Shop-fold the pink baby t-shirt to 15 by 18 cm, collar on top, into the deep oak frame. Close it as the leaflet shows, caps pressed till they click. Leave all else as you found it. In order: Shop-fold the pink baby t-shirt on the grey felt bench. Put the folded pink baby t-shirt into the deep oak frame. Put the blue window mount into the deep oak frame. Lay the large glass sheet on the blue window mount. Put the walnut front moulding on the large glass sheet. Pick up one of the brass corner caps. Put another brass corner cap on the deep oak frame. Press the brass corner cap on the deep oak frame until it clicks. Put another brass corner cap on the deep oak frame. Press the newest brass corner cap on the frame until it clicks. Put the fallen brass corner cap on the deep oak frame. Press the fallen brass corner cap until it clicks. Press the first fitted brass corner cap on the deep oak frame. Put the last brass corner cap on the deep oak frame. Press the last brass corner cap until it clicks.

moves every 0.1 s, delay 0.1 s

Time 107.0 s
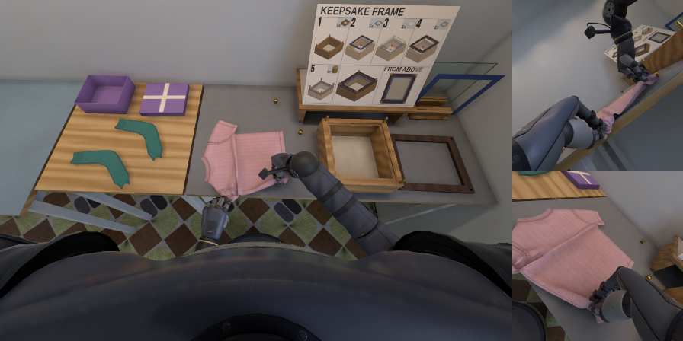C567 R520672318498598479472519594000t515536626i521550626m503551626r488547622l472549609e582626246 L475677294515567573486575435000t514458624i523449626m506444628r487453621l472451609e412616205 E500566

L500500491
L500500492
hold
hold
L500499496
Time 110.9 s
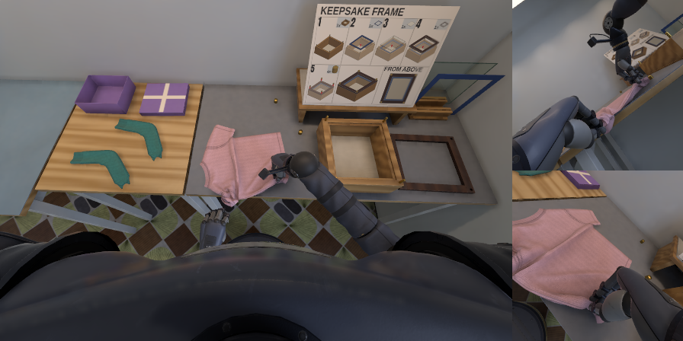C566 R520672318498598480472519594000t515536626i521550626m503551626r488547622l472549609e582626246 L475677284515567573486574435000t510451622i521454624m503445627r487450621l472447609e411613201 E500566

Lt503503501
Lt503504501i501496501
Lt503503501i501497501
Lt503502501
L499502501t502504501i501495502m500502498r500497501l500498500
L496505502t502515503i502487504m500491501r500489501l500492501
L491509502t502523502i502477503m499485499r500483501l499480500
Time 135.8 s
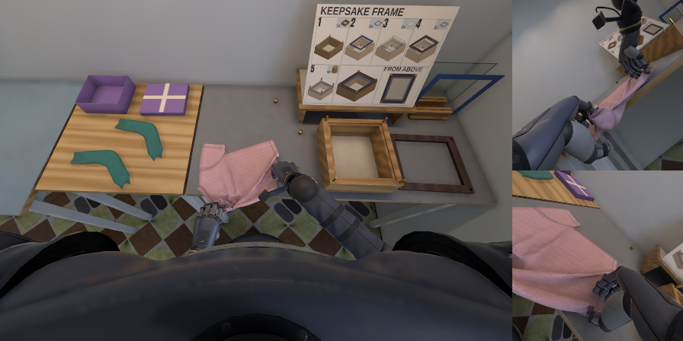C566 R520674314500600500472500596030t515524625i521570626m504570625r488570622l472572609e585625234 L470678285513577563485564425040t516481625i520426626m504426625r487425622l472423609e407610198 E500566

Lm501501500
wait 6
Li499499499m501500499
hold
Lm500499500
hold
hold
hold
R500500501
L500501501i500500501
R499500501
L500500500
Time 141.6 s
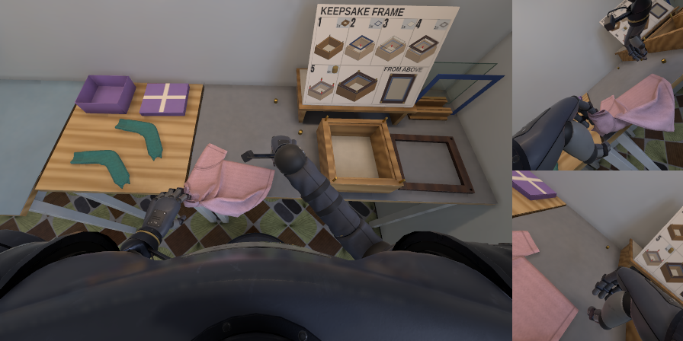C566 R516657328500600500506500600022t515529624i521565625m504567625r488567622l472569609e570629248 L448650284507594534481534408040t516481625i521425626m504426625r487425622l472423609e381583198 E500566

R483518494500510500500e491501505 Li499500499
R489523496500507500500e492501502
R492527498500504500500e494501498
R495525498 Lm500500501
R498520499
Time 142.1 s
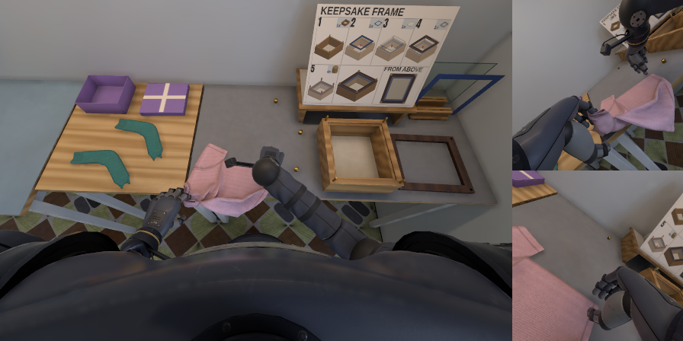C566 R509668325500600500521500598024t515527625i521566625m504567625r488567622l472569609e565629249 L448650284507594534481534408040t516481625i521426625m504426625r487425622l472423609e381583198 E500566

R499515500 L500500500
R499510500 Lm501500500
hold
R500501500 Li500500501
hold
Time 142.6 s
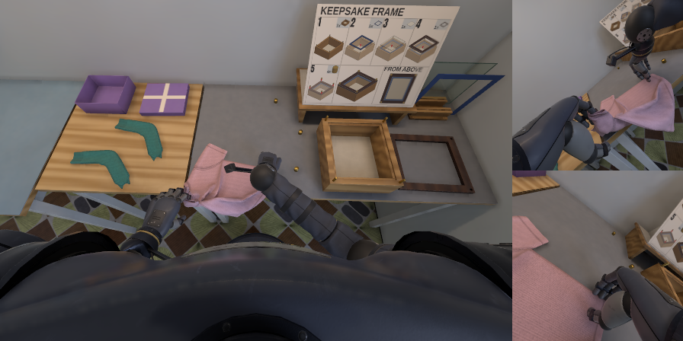C566 R508675325500600500521500598024t515527625i521566625m504567625r488567622l472569609e564629248 L448650284507594534481534408041t516481625i521426625m504425626r487425622l472423609e381583198 E500566

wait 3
R500502500
R500504500 Lm500501500
R500504500
Li499500499m500501499
hold
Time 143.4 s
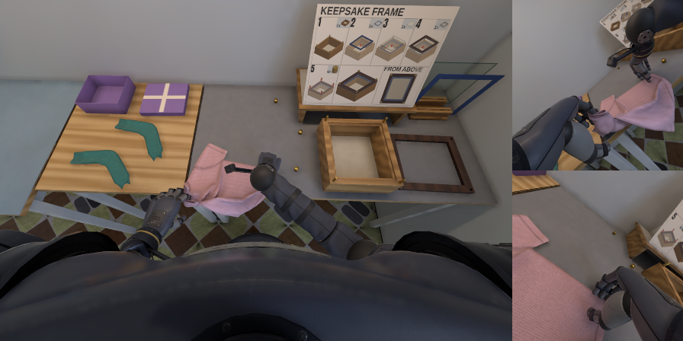C566 R508676325500600500521500598024t515528625i521566625m504567625r488567622l472569609e564629248 L448650284507594534481534408040t516481625i521426626m504426626r487425622l472423609e381583198 E500566

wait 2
Rt500505500i500497500m500496500r500495500l500496500
Rt500506500i500496500m500495500r500494500l500495500
Ri500496500m500495500r500494500
R501501500t500506500i500496500m500495500r500494500l500495500
Rt500506500i500496500m500495500r500494500l500495500 Li500500501
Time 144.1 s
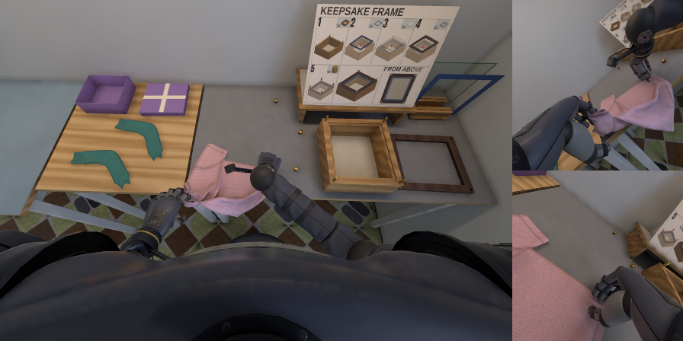C566 R508676325500600500521500598015t515532625i521562625m504562625r488561622l472564609e564629248 L448650284507594534481534408040t516481625i521426625m504426625r487425622l472423609e381583198 E500566

Rt500506500i500495500m500495500r500494500 Lm500500501
Rt500506500i500495500m500494500r500494499l500495500
Rt500506500i500495500m500494500r500494499l500496500
Rt500507500i500495500m500494500r500495500l500495500 Lm501500500
Rt501508499i500495500m500494499r500496500l501495500
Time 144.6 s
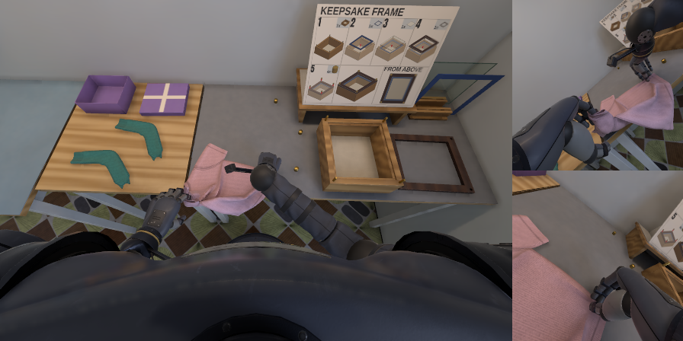C566 R508676325500600500521500598001t514539625i521555626m504554626r488552621l472557609e564629248 L448650284507594534481534408040t516481625i521426626m504426626r487425622l472423609e381583198 E500566

Rt501506499i500494499m500493499r500496500l501495500
Rt501503498i500493498l500495500
Rt501508497i500495498m500497498l500496500 Li500500499
Rt501515495i499493497m501496497
Rt502521494i499492497m501495497 Lm500500499
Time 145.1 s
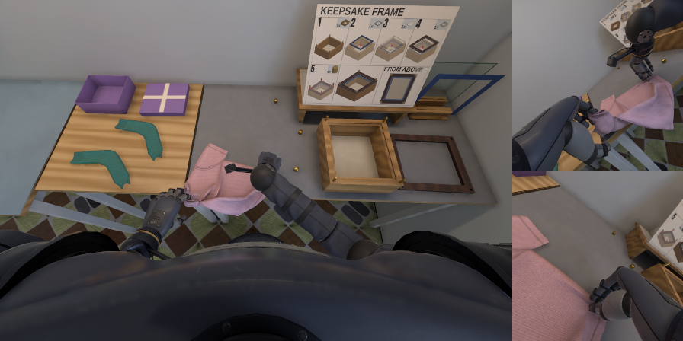C566 R508676325500600500521500598000t514538626i522552626m503551626r488547621l472550609e564629248 L448650284507594534481534408040t516481625i521426625m504426626r487425622l472423609e381583198 E500566

Rt502522493i499491497
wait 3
Ri498490496
Li499500500
hold
Lm500500501
hold
hold
Li500500501
hold
hold
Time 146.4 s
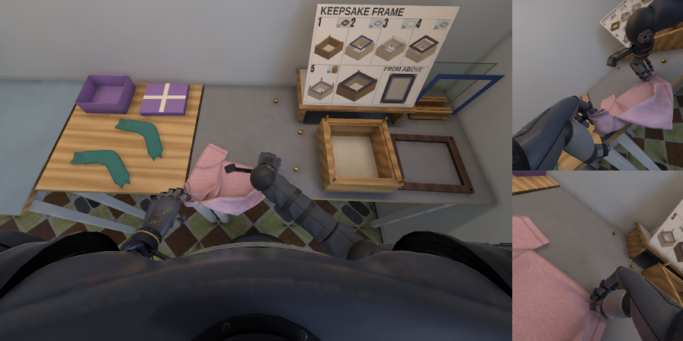C566 R508676325500600500521500598000t514539626i521553626m504552627r488547621l472549609e564629248 L448650284507594534481534408041t516481625i521426625m504425626r487425622l472423609e381583198 E500566

hold
hold
hold
R501499501 Li499500499m501501499
R501497502
R500496504
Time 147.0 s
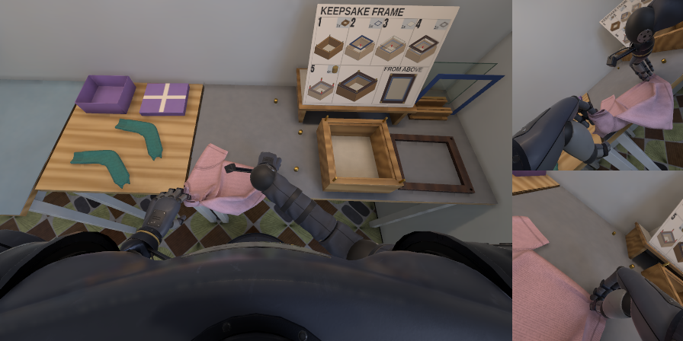C566 R508676326500600500521500598000t514540626i521553626m504552627r488547621l472549609e564629248 L448650284507594534481534408040t516481625i521426625m504426625r487425622l472423609e381583198 E500566

R500495504
R500495503
R500495502 Li500499500
hold
hold
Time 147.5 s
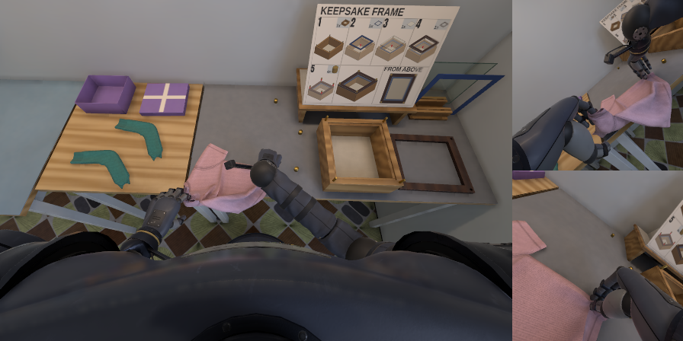C566 R508673327500600500521500598000t514540626i521553626m504552627r488547621l472549609e564629249 L448650284507594534481534408040t516481625i521426625m504426625r487425622l472423609e381583198 E500566

R500500500
hold
Li499499501m500500501
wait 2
Lm500501499
hold
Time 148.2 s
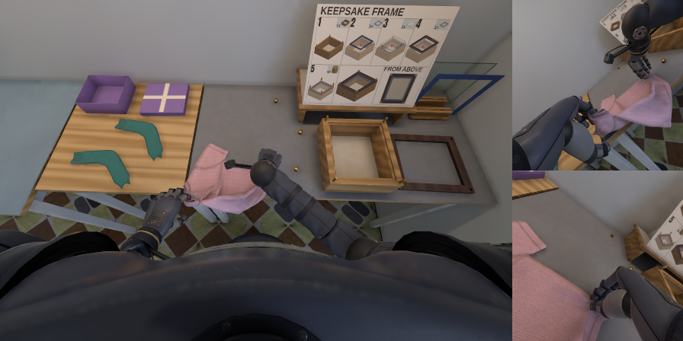C566 R508673327500600500521500598000t514540626i521553626m504552627r488547621l472549609e564629249 L448650284507594534481534408041t516481625i521425626m504425626r487425622l472423609e381583198 E500566

Li500501500
R501500502 L501501500
R502500505 L502503501i500501499
R503500508500499500500 L504505501
R503500510500498500500 L505506501
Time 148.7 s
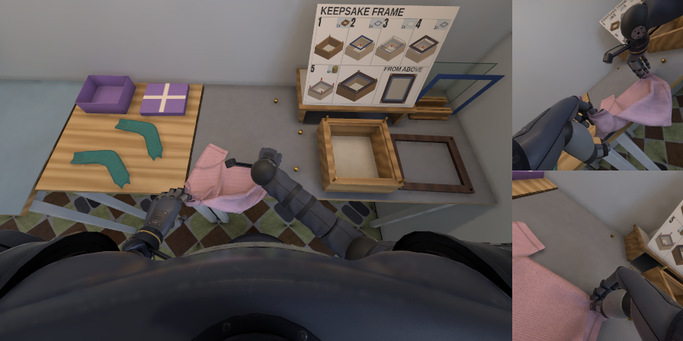C566 R508673329500600500521500598000t514540626i521553626m504552627r488547621l472549609e564629250 L448651284507594534481534408040t516481625i521426625m504426625r487425622l472423609e382584198 E500566

R504500511500497500500 L506506502
R504500512500497500500 L507507501
R505500513500497500500 L507508501m501499500
R505500513 L507508502i500499500
R504500513500498500500 L507508502
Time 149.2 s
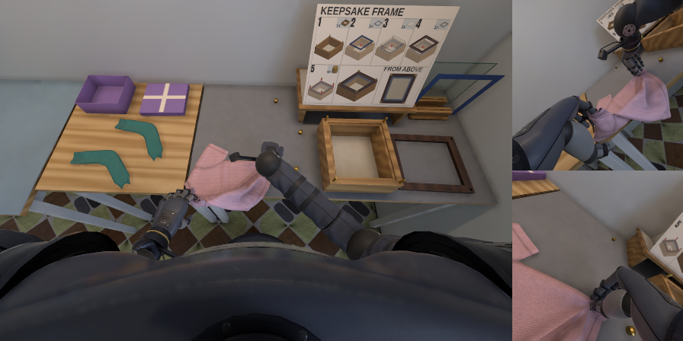C566 R510673335500600500516500599000t514540626i521553626m504552627r488547621l472549609e565628254 L452655285507594534481534408040t516481625i521426625m504426625r487425622l472423609e385589197 E500566

R504500512500497500500 L507508501m500500501
R505500513501497500500e507496511 L507508501
R504501513501497501500 L507507502
R504500513500497500500 L507508501
R505500512500498500500 L507508501
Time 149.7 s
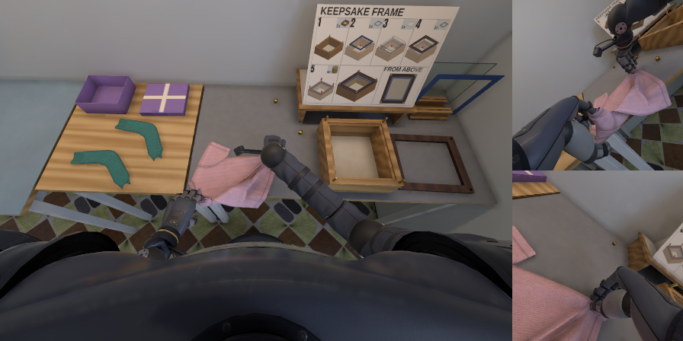C566 R512674342500600500511500599000t514540626i521553626m504552627r488547621l472549609e568627259 L455659286507594534481534408041t516481625i521425625m504425626r487425622l472423609e390594197 E500566

R504500512500498500500 L506508502
R504501512500497500500 L507508501i500500501
R504500513500497500500 L507508501m500501499
R505500513500498500500 L507508501
R504500513500498500500 L507507502i499501500
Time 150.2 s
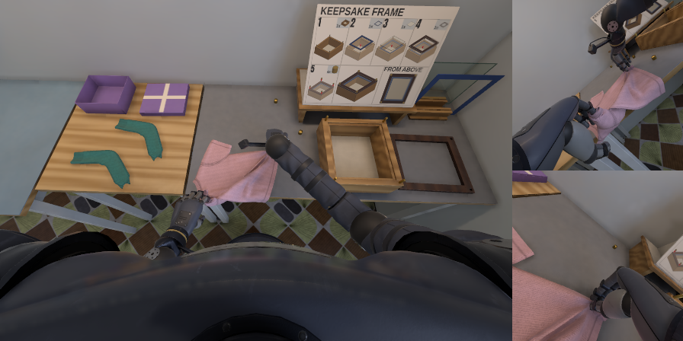C566 R515674349500600500506500600000t514540626i521553626m504552627r488547621l472549609e569625264 L459663286507594534481534408041t516481625i521425626m504426625r487425622l472423609e394599196 E500566

R504500512500497500500 L507508502m501501500
R504500513500497500500 L507508501
R504500513500498501500 L507508501i500501499
R504500513500498500500 L506508501e505507503
R505500513501497500500 L506507502
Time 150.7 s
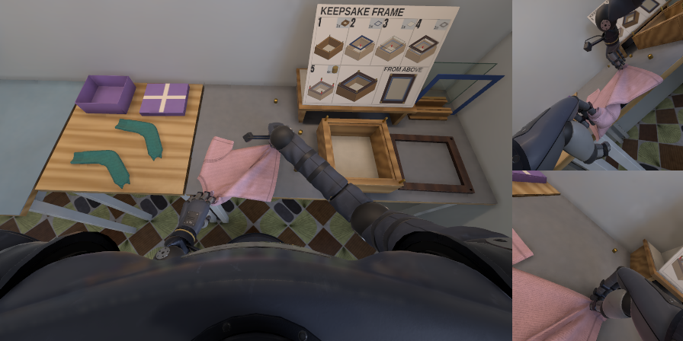C566 R517674355500600500502500600000t514540626i521553626m504552627r488547621l472549609e569623269 L463668287507594534481534408040t516481625i521426625m504426625r487425622l472423609e399603196 E500566

R505501512501497500500 L506508502
R504500513500498500500 L507508501m500499500
R504500513500498500500 L507508501i499499500
R504500512500497500500 L507507501
R504500510 L506506501
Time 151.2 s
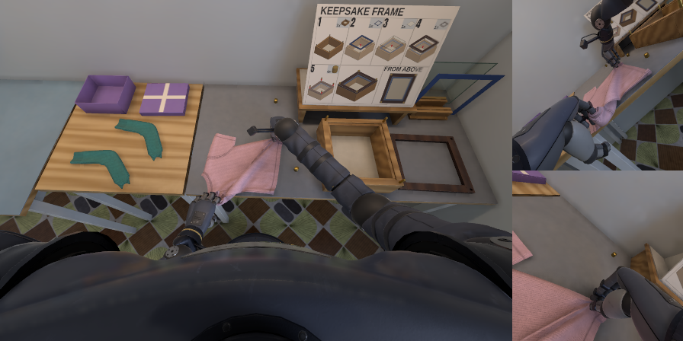C566 R519674362500600500497500600000t514540626i521553626m504552627r488547621l472549609e570621274 L466672288507594534481534408041t516481625i521425625m504425625r487425622l472423609e403606197 E500566

R503500508500498500500 L504505500
R502500506 L503504500
R502500504 L502503500m500501500
R501500502 Li500501500
hold
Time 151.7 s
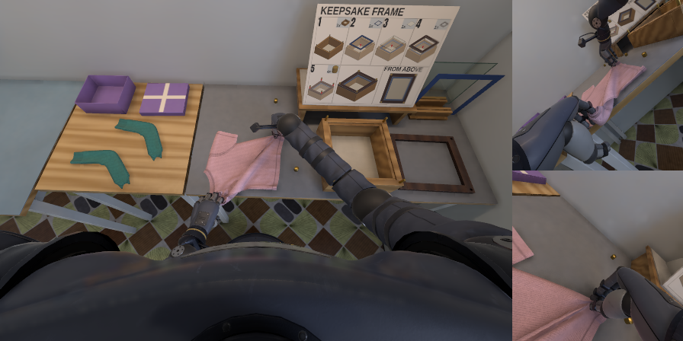C566 R520674366500600500495500600000t514539626i521553626m504552627r488547621l472549609e570620277 L468674288507594534481534408041t516481625i521425625m504425625r487425622l472423609e406608197 E500566

Li500502501
Li500502500
Lm500501500
hold
Li499502500
Li500492500m500507500r500507500l500507500
Li500487500m500507501r499508500l499512500
Li500488500m500512496r499512497l500512499
Li500491500m501512496r500512496l501511498
Lm501512495r501512496l502511498
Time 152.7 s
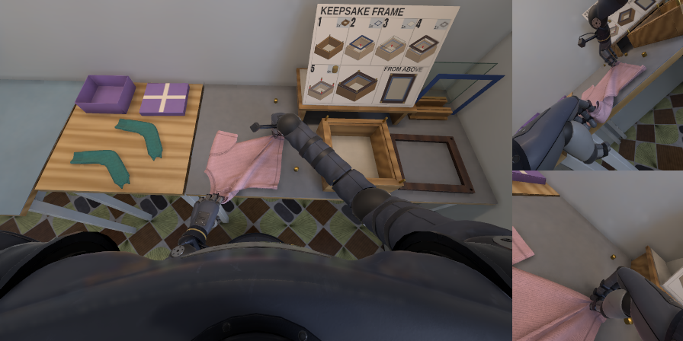C566 R520674366500600500495500600000t514540626i521553626m504552627r488547621l472549609e570620277 L468674288507594533481534408042t516481625i521414626m503433625r486434621l472434609e406608197 E500566

Lm501511494r502511495l502510497
Lm500511494r502511494l503510496
Lt499500500m500510493r501510494l504509496
Lm501510493r501510493l504509495
Lm501509493r501509493l504508495
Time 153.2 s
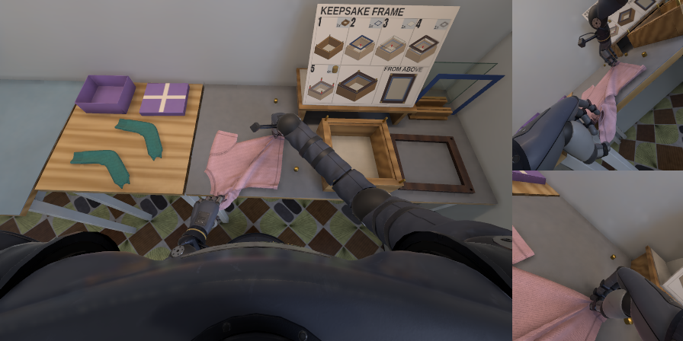C566 R520674366500600500495500600000t514540626i521553626m504552627r488547621l472549609e570620277 L468674288507594534481534408035t515481625i521410626m504452616r489452613l476450604e406608197 E500566

Lm501507493r502509493l503506495
Lm501505495r501506494l502504496
Lm500502497l501503496
Ll501502497
Lm500500499l501502497
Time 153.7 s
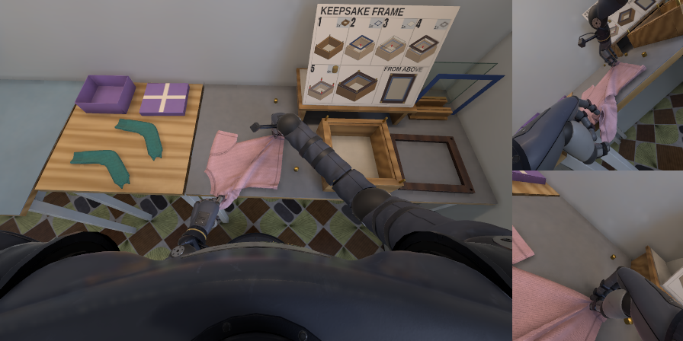C566 R520674366500600500495500600000t514540626i521553626m504552627r488547621l472549609e570620277 L468674288507594534481534408030t515481625i521410626m506462606r490464603l479460597e406608197 E500566

Lr500500499
hold
L499499500
L496496499
L492492497
L486486494
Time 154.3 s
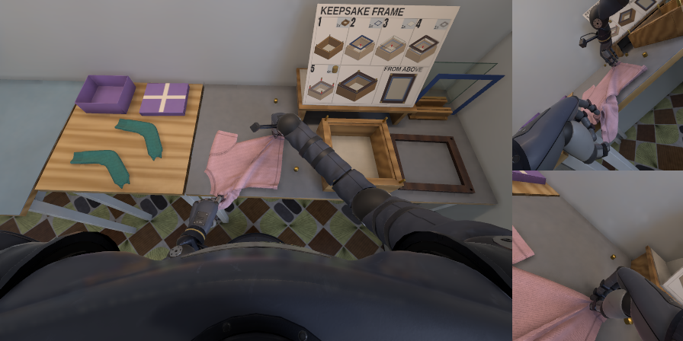C566 R520674366500600500495500600000t514540626i521553626m504552627r488547621l472549609e570620277 L467673288507594533481534408030t515481625i521410626m506462605r490464602l479462594e405608197 E500566

L482481494
L483477497498500501500
L486474503496500501500e472485515
L491471511494500502500e472492527
L495471517492500502500
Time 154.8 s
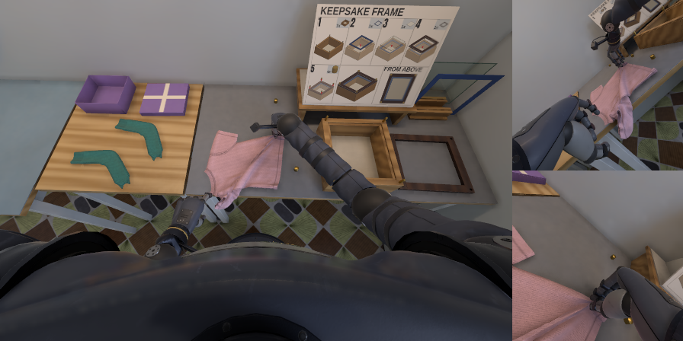C566 R520674366500600500495500600000t514540626i521553626m504552627r488547621l472549609e570620277 L459661287506595530481530407030t515481625i521410626m506462605r490464602l479462594e393600199 E500566

L498475516491500502500
L500480512493500501500
L500485508495500501500
L500490505497500501500
L500495503
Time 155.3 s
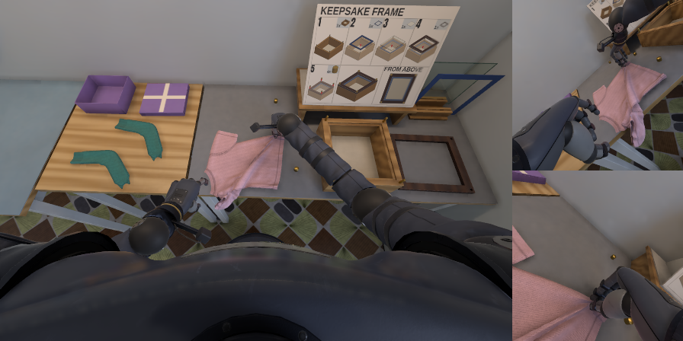C566 R520674366500600500495500600000t514540626i521553626m504552627r488547621l472549609e570620277 L458650293504598518480518404030t515481625i521410626m506462605r490464602l479462594e386600213 E500566

hold
L500500500
hold
L500500501t500498500i500502500m499482515r498482514l498480512
L501500506499501500500t500497500i500510500m498468520r497466520l494466516
L502500514t500497500
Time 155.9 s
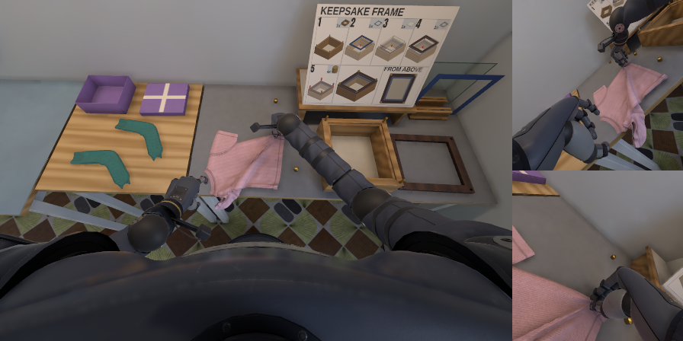C566 R520674366500600500495500600000t514540626i521553626m504552627r488547621l472549609e570620277 L458650294503598517480517404033t515480625i521411626m505454614r489455610l479452601e386601215 E500566

L503501523498502501500t500497500i500510500
L504502529497503501500t500497499i500511499
L504501534497503501500t500496499i500501499m501500500
L504501538497503501500t501491498i500502499m500502499
L504501539497503501500t500500501i500504500m500500501e506509541
